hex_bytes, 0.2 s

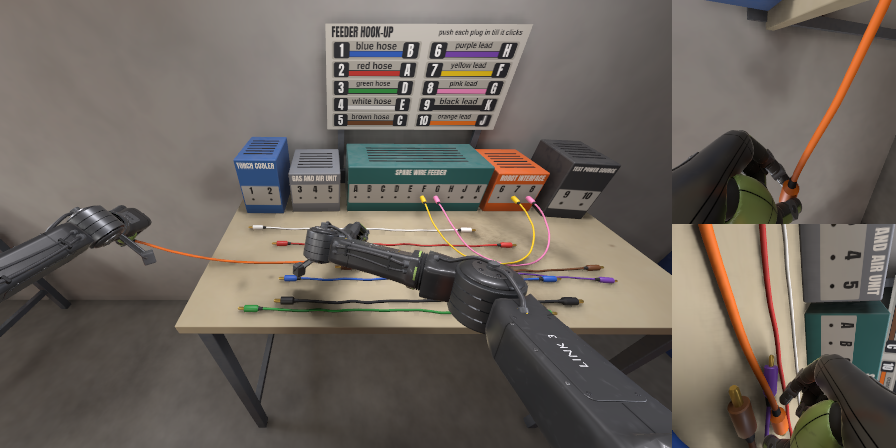R 82 498 502, 70 71 11, -14 -1 99, 21, tips 15 22 125, 15 72 125, 7 44 74, -10 40 66, -21 39 60. L -555 449 505, -69 70 16, -23 0 -97, 4, tips 17 -34 124, 16 -62 125, 7 -45 63, -10 -43 55, -22 -42 51. Base. Camera 516, 0 62 79, 100 0 0

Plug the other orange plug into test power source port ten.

819800818800800800C73800800800800800800800800800800800800800800800800800800800800800FFF800800800800800800800800800800800800800800800800800800
